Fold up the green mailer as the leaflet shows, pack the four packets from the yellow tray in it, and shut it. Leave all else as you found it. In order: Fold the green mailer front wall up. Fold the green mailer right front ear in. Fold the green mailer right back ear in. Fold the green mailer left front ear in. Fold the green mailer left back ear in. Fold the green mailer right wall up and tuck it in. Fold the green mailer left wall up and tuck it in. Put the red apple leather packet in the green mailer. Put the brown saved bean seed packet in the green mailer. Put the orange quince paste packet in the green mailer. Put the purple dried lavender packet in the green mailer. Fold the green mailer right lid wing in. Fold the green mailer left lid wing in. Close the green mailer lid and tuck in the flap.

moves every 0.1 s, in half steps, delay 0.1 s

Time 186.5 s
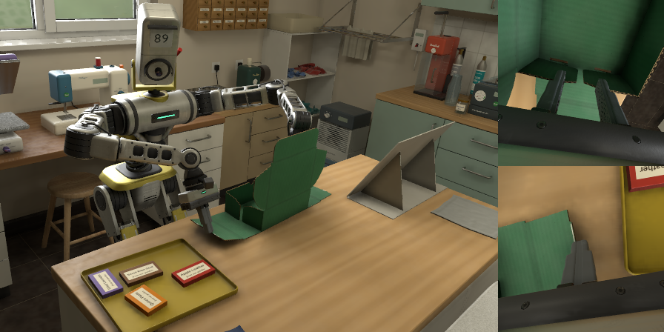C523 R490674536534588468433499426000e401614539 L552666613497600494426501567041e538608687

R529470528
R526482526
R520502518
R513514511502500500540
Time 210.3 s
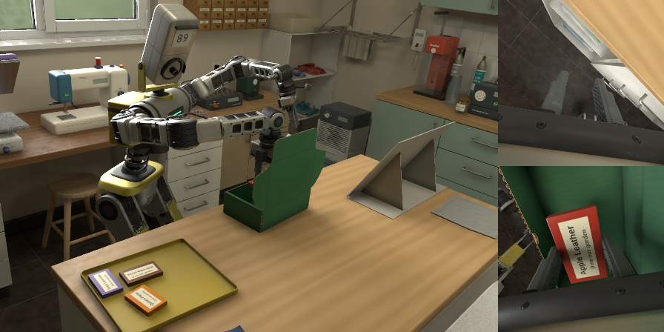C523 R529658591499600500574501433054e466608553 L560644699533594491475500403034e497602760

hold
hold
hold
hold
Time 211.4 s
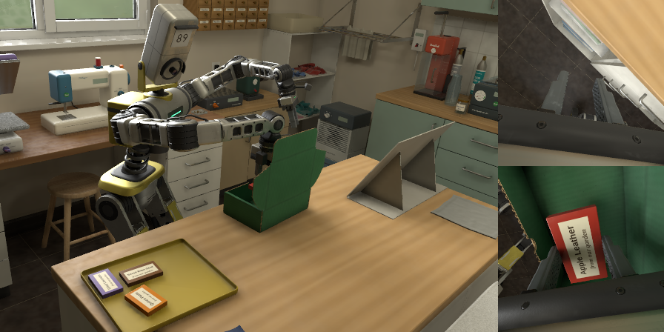C523 R529666590500600500574500433054e467612553 L559644699533594491475500403034e497602760

R502588500
R500566502
R498542500
R500518500
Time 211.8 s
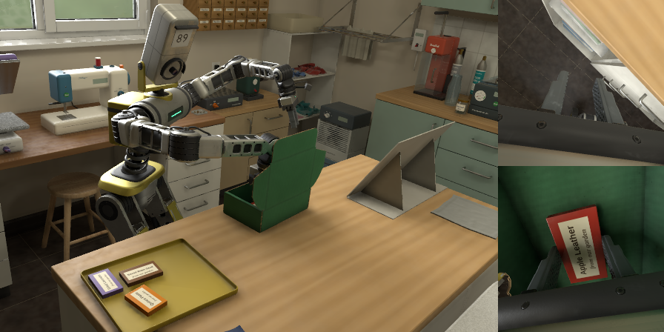C523 R529681591500600500574500433054e468617553 L559644699533594491475500403034e497602760

R500508500500500500513
hold
hold
hold
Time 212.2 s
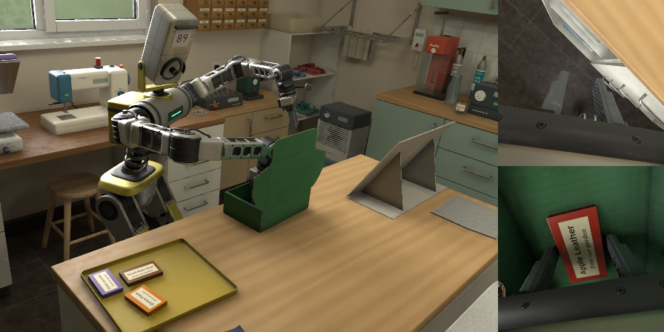C523 R529682591500600500574500433067e468618553 L559644699533594491475500403034e497602760

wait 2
R500454500
R500410500
R500392500
R493402495
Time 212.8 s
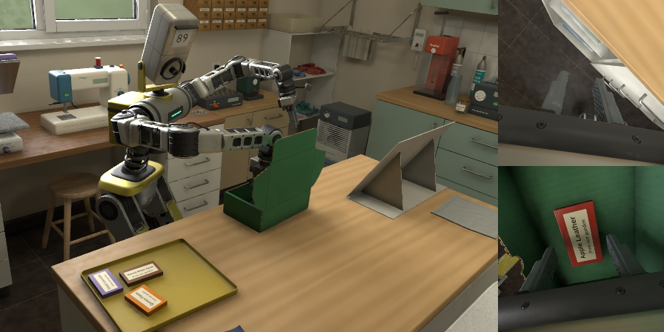C523 R529667591500600500574500433067e467611553 L559644699533594491475500403034e497602760

R475426472
R455454448
R436480429
R424494418e414502439
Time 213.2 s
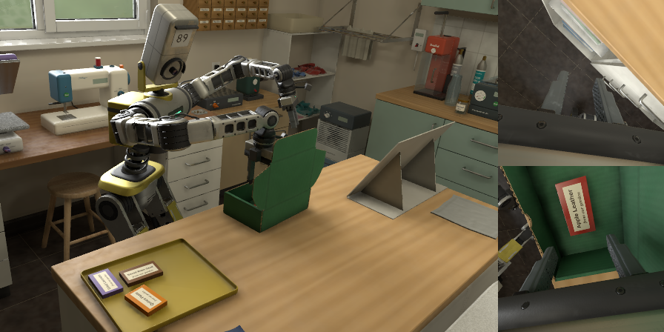C523 R522656583500600500574500433067e461607549 L559644699533594491475500403034e497602760

R420500413e407508442
R420502411e405512450
R420502411
R420502413
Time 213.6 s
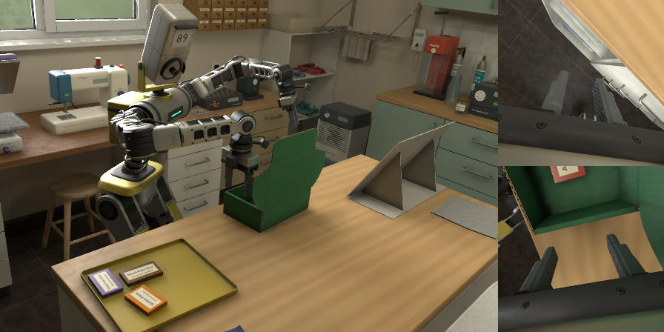C523 R504655563500600501574500433067e441609536 L559644699533594491475500403034e497602760

R424504410498502500500
R426506408498504500503
R429510406500506502500
R431514406500506502504
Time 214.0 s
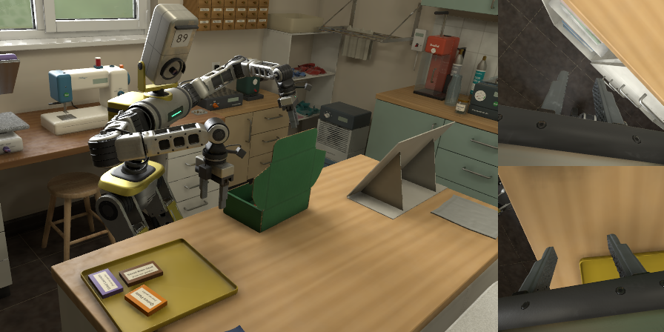C523 R486657541500600500572500431070e416617530 L559644699533594491475500403034e497602760

R433516404498508500500
R433516404498508500500
R433516404500506502500
R433516404500506502504
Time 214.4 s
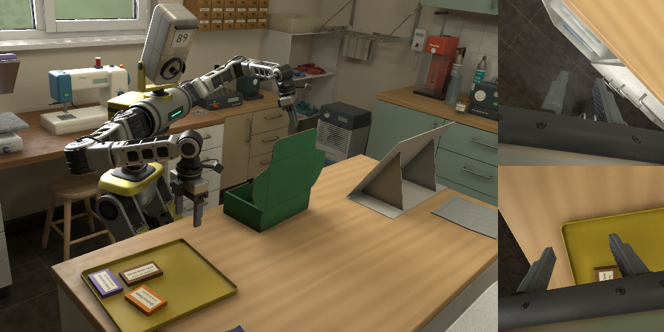C523 R473660522500600500569500428072e405622530 L559644699533594491475500403034e497602760

R433516404500508500500
R431516404498508500500
R433516404498508500500
R438516411498506500500
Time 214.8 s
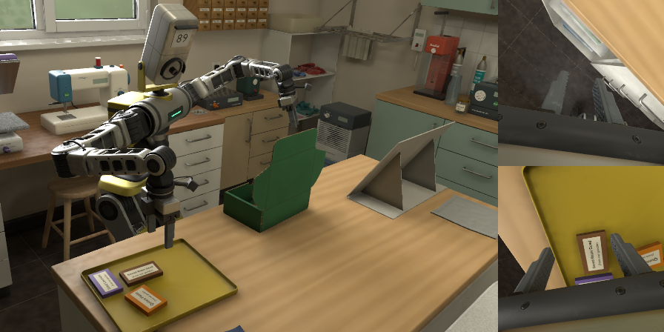C523 R456664499500600500564500424076e394626532 L559644699533594491475500403034e497602760

R461510445498504500500
R488502481
R502498498
hold
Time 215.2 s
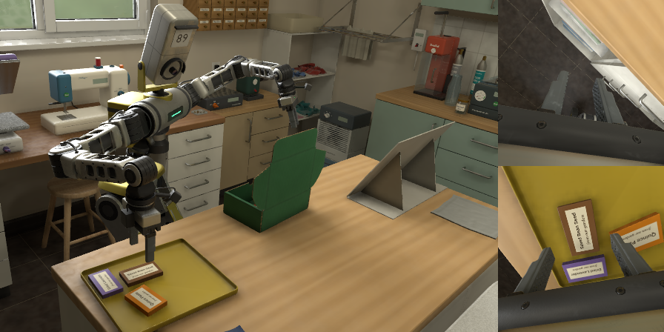C523 R451665491500600500563500422076e393626532 L559644699533594491475500403034e497602760

hold
hold
R498538502500502500500
R496574504500504500500
R494578503
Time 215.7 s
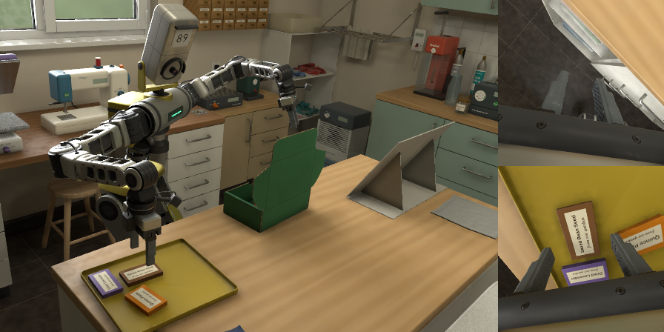C523 R451673492500600500562500422076e392627532 L559644699533594491475500403034e497602760

R498560502
R500536502
R500516500500500500468
hold
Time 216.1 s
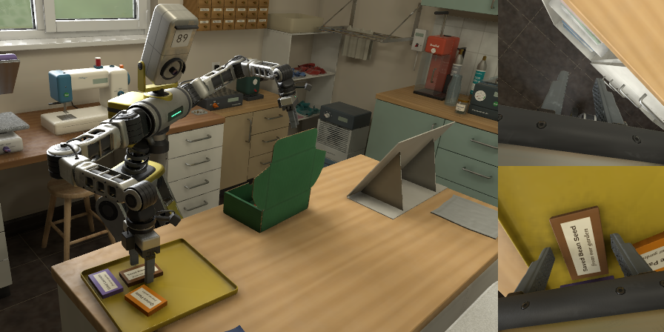C523 R451682492500600500562500421076e391627533 L559644699533594491475500403034e497602760

hold
hold
R500494500
R502462500
R504430504
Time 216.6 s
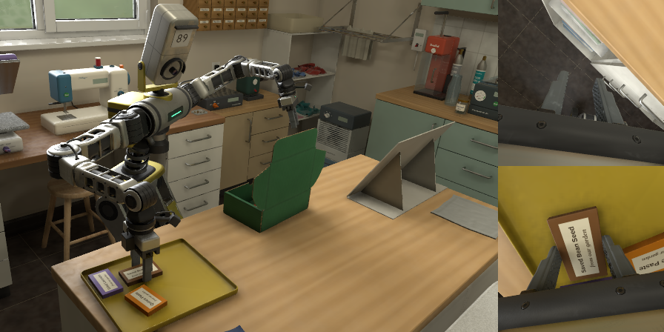C523 R450682492500600500562500421055e391627533 L559644699533594491475500403034e497602760

R514426521500498500500
R530440542500496500500
R548458568502494500500
R564472589502492500500
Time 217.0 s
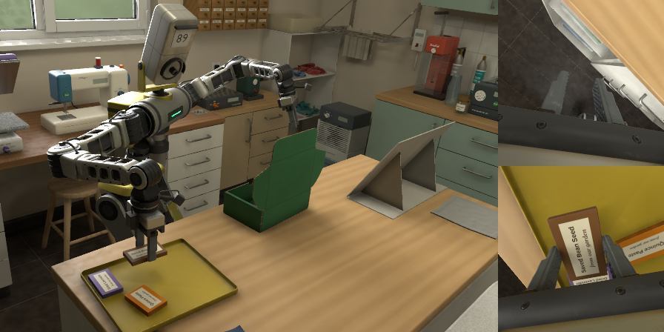C523 R454667496500600499563499422055e392626532 L559644699533594491475500403034e497602760

R571478598500492502500
R571480602500492502500
R571480600502492500500e549476492 Le500500500
R571480600502490500500
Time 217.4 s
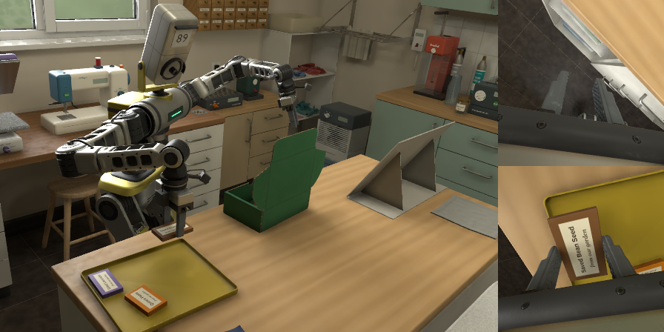C523 R470662520499600499568500427055e403623530 L559644699533594491475500403034e497602760

R573476600500490498500
R571482602502492500500
R573484598502494500500
R575488594500494500500e583466511
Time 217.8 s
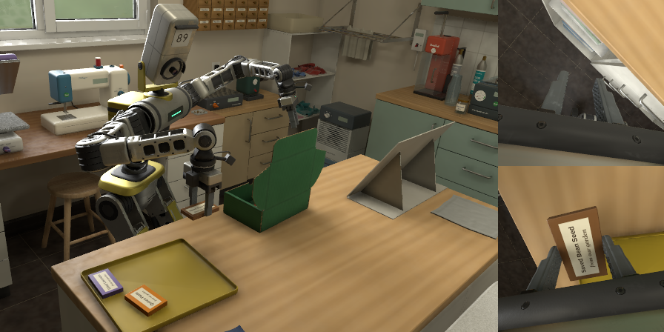C523 R486657542499600500573500431055e419616530 L559644699533594491475500403034e497602760

R578496591e590468518
R580500591e593472526
R580504589502500498500e595478534
R580504587e592482540
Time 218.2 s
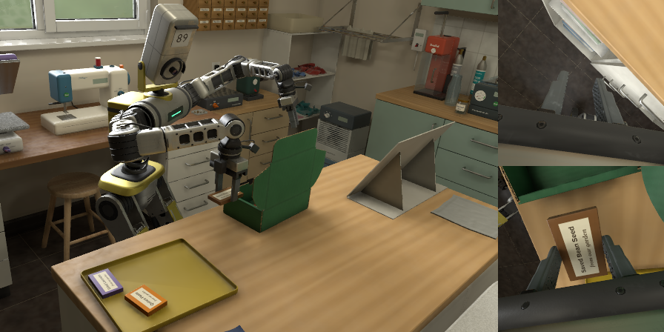C523 R503656562499600499574500433055e440610536 L559644699533594491475500403034e497602760

R580504587
R580506587
R582506589
R576504582
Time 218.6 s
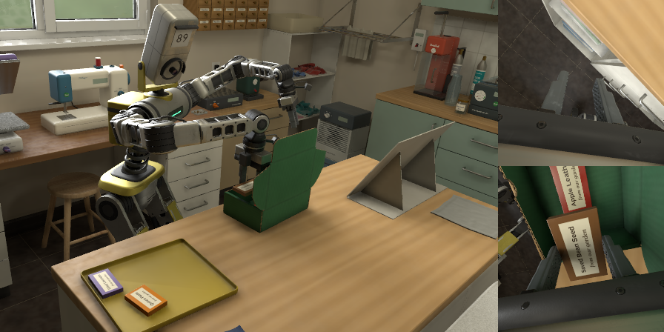C523 R518657579500600500574500433055e456608544 L559644699533594491475500403034e497602760

R547502550
R516500517
hold
hold
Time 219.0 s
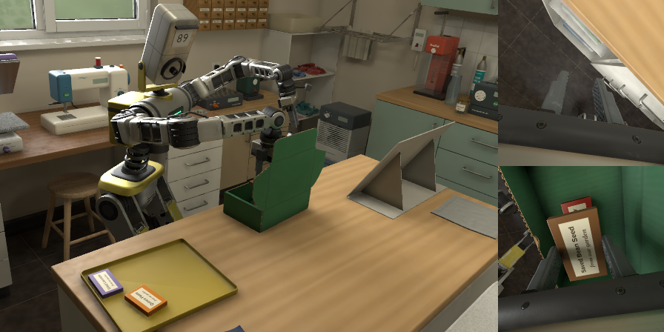C523 R529658591500600500574500433055e467608554 L559644699533594491475500403034e497602760

hold
hold
R500534498
R500566498
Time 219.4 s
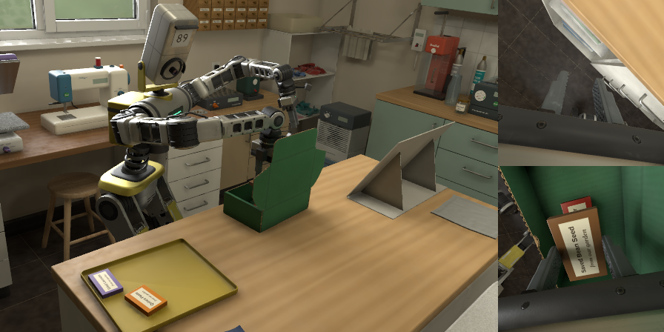C523 R529658591500600500574500433055e467608554 L559644699533594491475500403034e497602760

R500580498
R500572500e506528497
R500558500e504518500
R500538500
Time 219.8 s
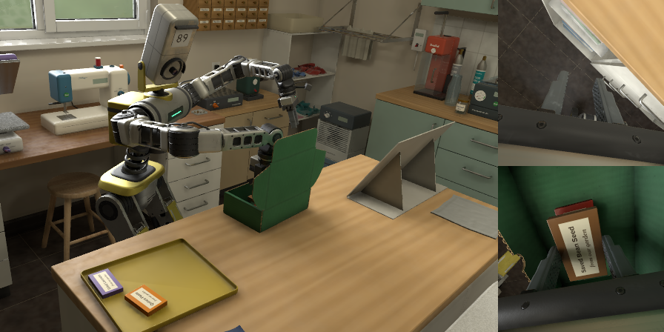C523 R529673591500600500574500433055e467614553 L559644699533594491475500403034e497602760

R500520500
R500508500500500500513
hold
hold
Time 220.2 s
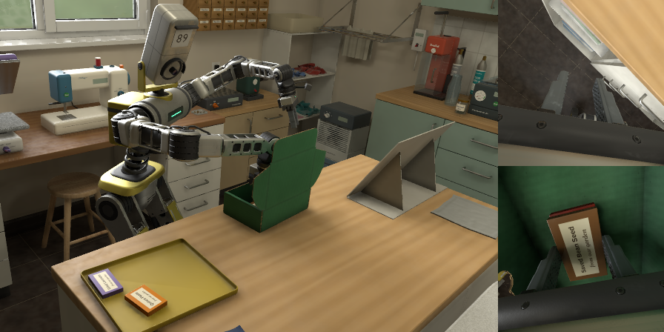C523 R529679591500600500574500433068e468616553 L559644699533594491475500403034e497602760

hold
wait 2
R500454500
R500410498
R495396494
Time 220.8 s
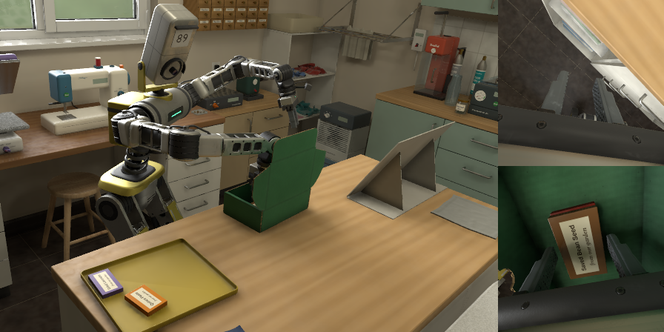C523 R529672591500600500574500433068e467612553 L560644699533594491475500403034e497602760

R487410487
R464440461
R440472435
R426492418
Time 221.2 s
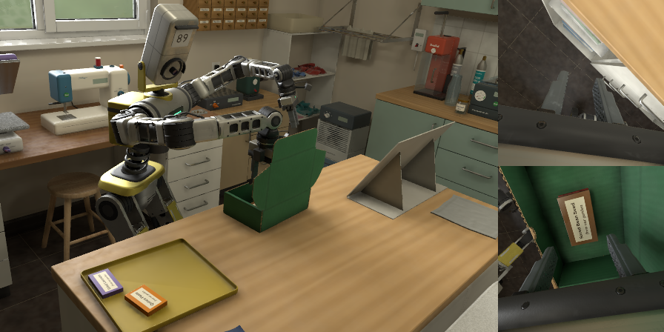C523 R523656585500600500574500433068e458607547 L560644699533594491475500403034e497602760

R422498413
R420500411e405512446
R420500411e402514455
R420502411500502502500e404518464
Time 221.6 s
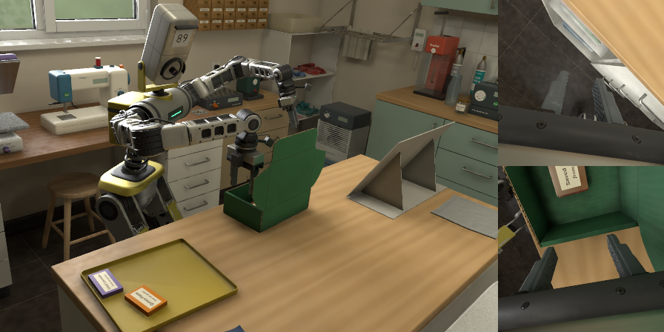C523 R508655568501600500574500433068e443609537 L559644699533594491475500403034e497602760

R424502408500508500503
R433506404500522500500
R443508399500536500500
R450510392500548500500
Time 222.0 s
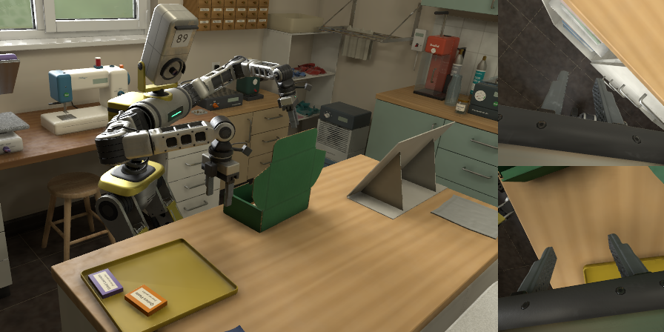C523 R490656545501600501566500425071e419616530 L559644699533594491475500403034e497602760

R456512389500554498503
R456514389498556498500
R456512389498556498500
R456512389500556498500
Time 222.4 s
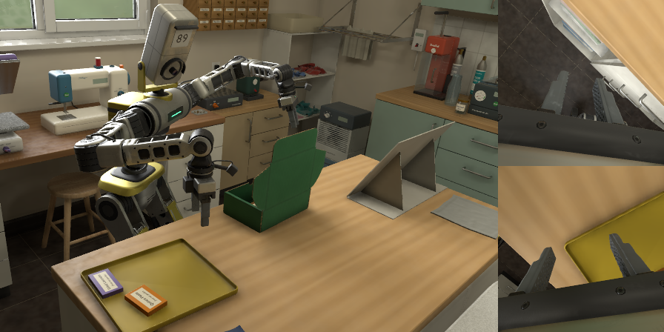C523 R480659520503600500531499405074e408620529 L559644699533594491475500403034e497602760

R456512389500556498504
R458512389498556496500
R458512389498558496500
R458514389500558498500e512494501
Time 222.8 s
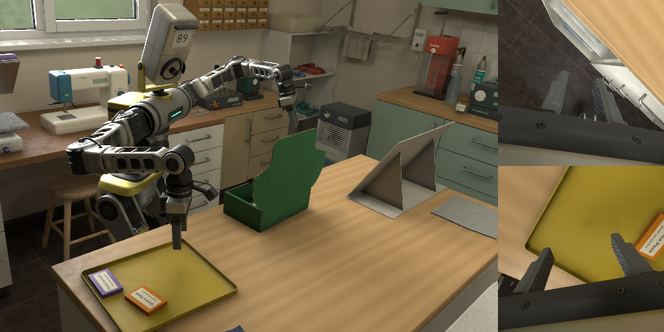C523 R471662496505600499488499401078e406622530 L559644699533594491475500403034e497602760

R458512391500556498504e528486498
R461510397498550498500e534486501
R466510407498546498500
R478506432498536498500
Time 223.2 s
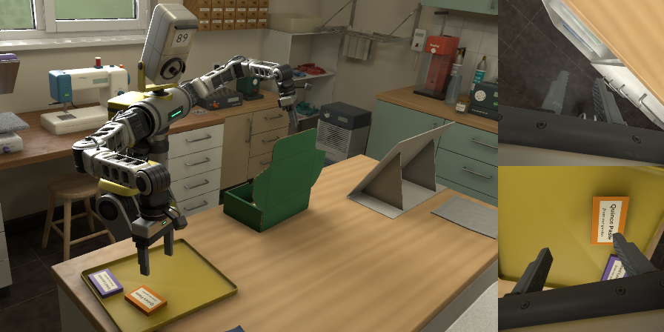C523 R461664473505600498450501414082e414619529 L559644699533594491475500403034e497602760

R491502467
hold
hold
R502500500498500500500
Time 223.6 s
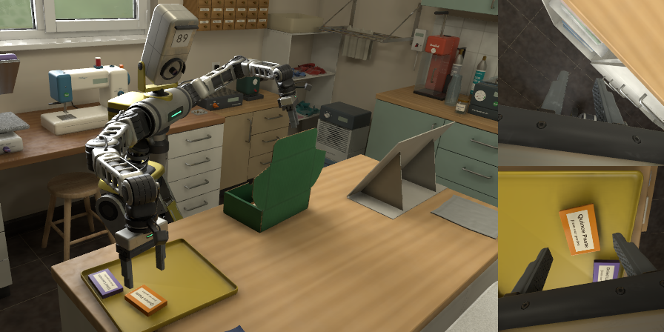C523 R459665467505600496440500420082e418619529 L559644699533594491475500403034e497602760

R502500500
hold
R502520500502500502500
R502558500504502504500
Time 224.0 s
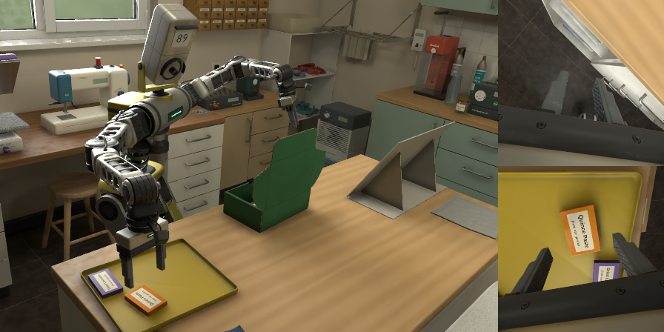C523 R459665467505600496440500420082e418619529 L559644699533594491475500403034e497602760

R500576500502504504500
R500568500
R500546500
R502526498500500500500
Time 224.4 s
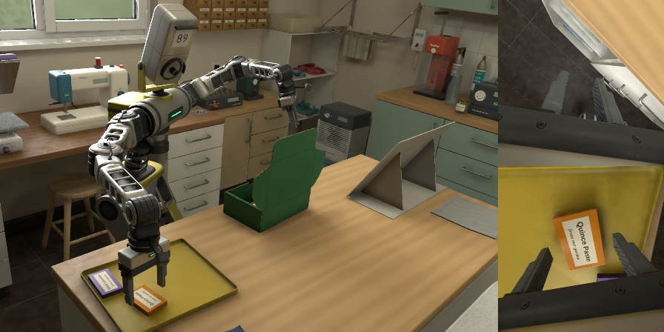C523 R459680467503600497438500421082e419624529 L559644699533594491475500403034e497602760

R502510498502500500464
hold
hold
hold
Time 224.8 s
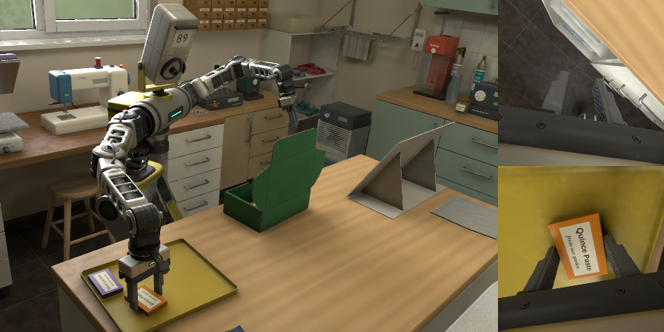C523 R459682467503600498438500421057e421624529 L559644699533594491475500403034e497602760

R500480500
R500446502
R503428512498494500500
R511432529500484500500
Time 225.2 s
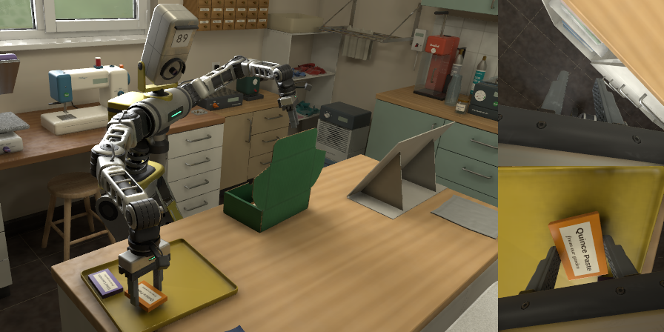C523 R460675467503600498439500421057e419621529 L559644699533594491475500403034e497602760

R521450554500472502500
R532470584500456502500
R539480603502446500500
R542482609502444500500
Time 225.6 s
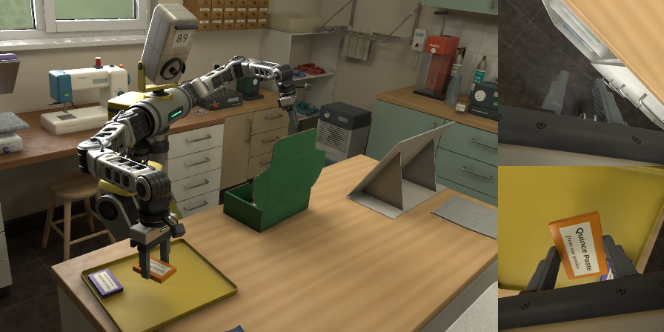C523 R465665481503600498461499408057e409621529 L559644699533594491475500403034e497602760

R542484611502442500500
R542486613502442500500e490496503
R542486613502442500500e502490500
R544484611502442500500e514490499
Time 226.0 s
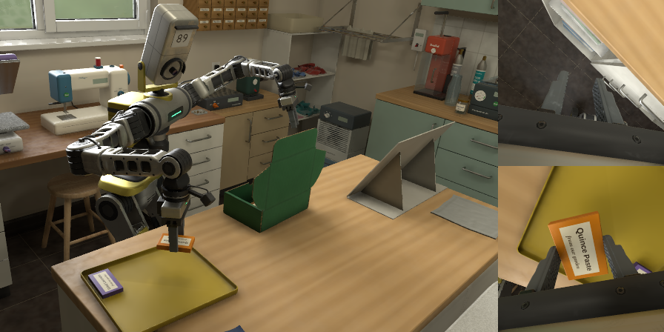C523 R474661505503600499504499400057e406621530 L559644699533594491475500403034e497602760

R544486611502442502500e524486500
R544486611502442502500
R544484611502442500500
R544486613502442500500
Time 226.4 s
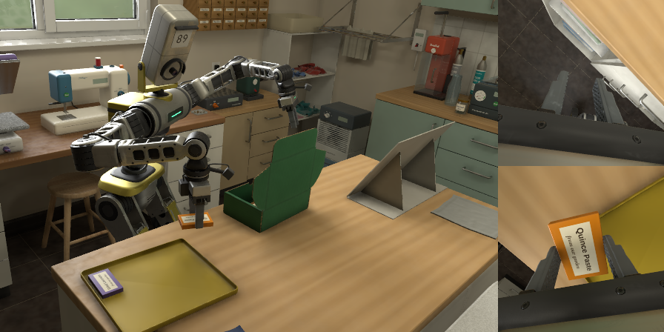C523 R483658529503600500546499411057e412617530 L559644699533594491475500403034e497603760

R548490608502450500500
R555492602502462500500
R565496595502476500500
R572502590502490500500
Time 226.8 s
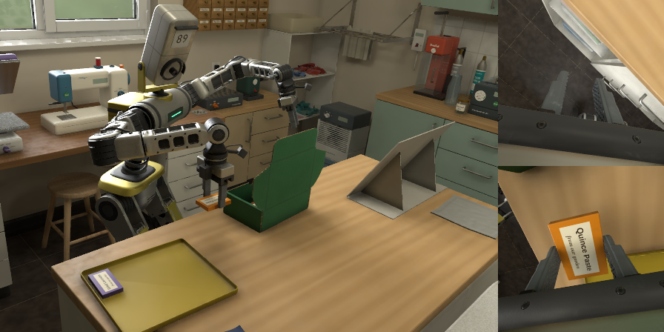C523 R492656549502600502571499430057e422614530 L559644699533594491475500403034e497603760

R576504586e589472528
R578504583e590474536
R578504583e590480544
R576506584
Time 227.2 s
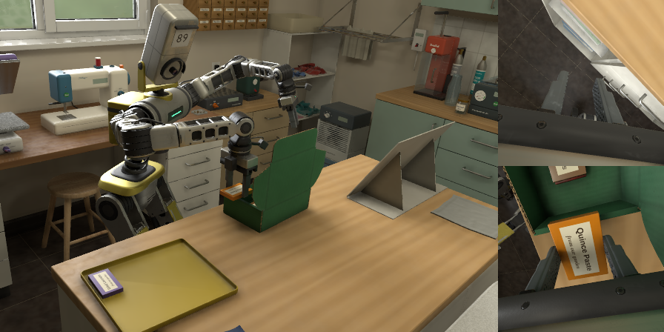C523 R511657571502600502574500433057e447607539 L559644699533594491475500403034e497602760

R576506584
R578504583
R560504565
R529500532
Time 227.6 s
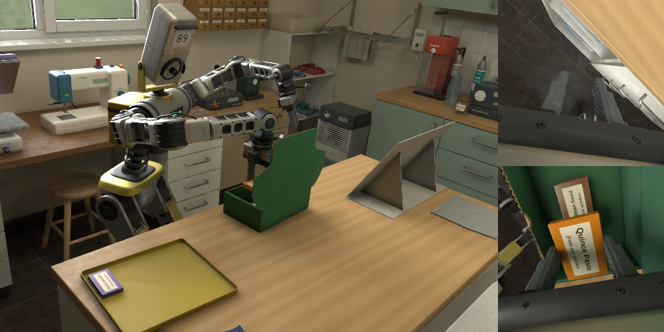C523 R527658589502600503574500433057e465606552 L559644699533594491475500403034e497602760

hold
hold
hold
hold
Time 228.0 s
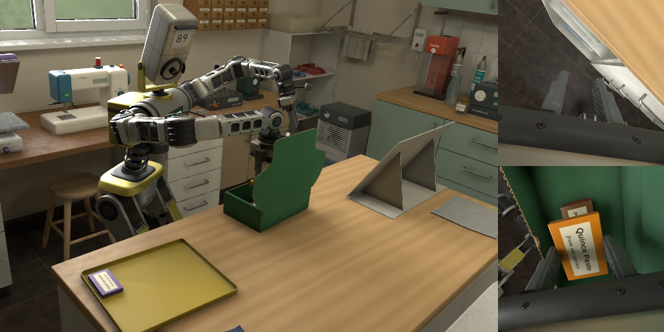C523 R529658591502600503574500433057e465606553 L559644699533594491475500403034e497602760

R500528498
R500554498
R500566498
R500560500
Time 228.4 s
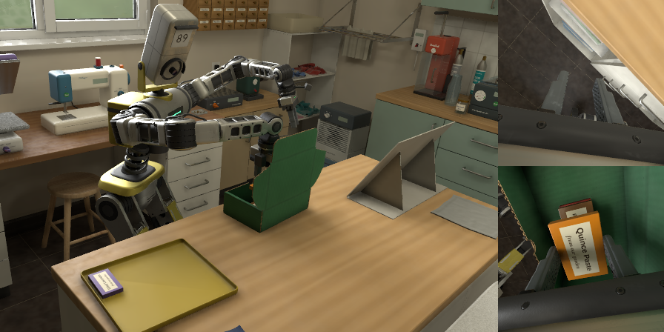C523 R529665591502600503574500433057e466611552 L559644699533594491475500403034e497602760

R498550500
R500536500
R500520500
R500508500500500500513
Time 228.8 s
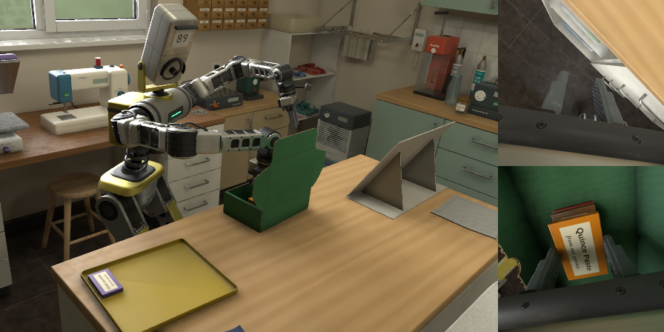C523 R529675590502600503574500433057e466614552 L559644699533594491475500403034e497602760

hold
hold
hold
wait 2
R500454500e496474502
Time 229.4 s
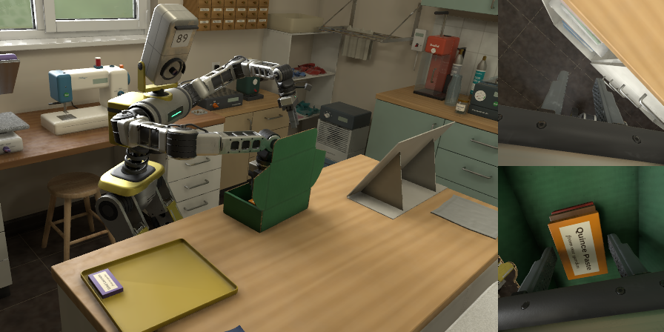C523 R529676590502600503574500433070e466615552 L559644699533594491475500403034e497602760

R498412498e492454505
R491404491
R478424476
R455454448
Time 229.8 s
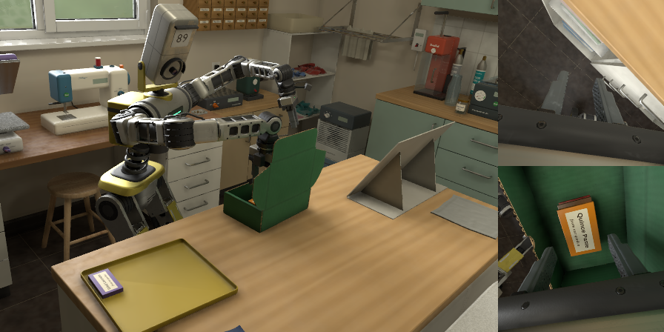C523 R526658588503600502574500433070e462606551 L559644699533594491475500403034e497602760

R431482426
R420498415
R420502413
R420500411
